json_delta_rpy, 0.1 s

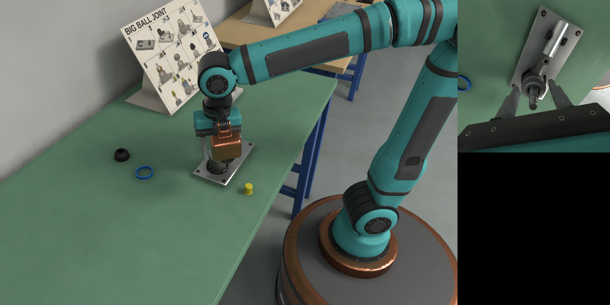R 437 287 890, 0 1 -100, -70 -71 -1, 57. Camera 12 867 1506, 42 -63 -65, -83 -56 1

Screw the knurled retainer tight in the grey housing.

{"arm": {"rotation": {"roll": 0.1, "pitch": 0.0, "yaw": 11.5}}}
